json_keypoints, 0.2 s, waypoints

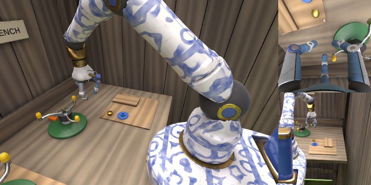R 567 -165 129, -2 -9 -100, 73 68 -7, 46, tips 0 -31 147, 27 15 147, -26 15 147. Base. Camera 189 354 506, 21 -83 -52, -97 -26 3
{"arm": {"points": [569.1, -154.5, 248.3, 543.3, -187.1, 131.0, 591.3, -142.4, 126.5], "thumb": [0.0, -31.0, 146.6], "index": [26.9, 15.3, 146.8], "middle": [-26.4, 15.3, 146.7]}, "base": [0.0, 0.0, 0.000]}

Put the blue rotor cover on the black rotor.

{"arm": {"points": [518.3, -165.9, 234.3, 494.9, -196.8, 116.0, 539.5, -148.2, 112.9], "thumb": [0.0, -31.1, 146.6], "index": [27.1, 15.4, 146.8], "middle": [-26.2, 15.6, 146.4]}, "base": [0.1, 0.1, 0.000]}
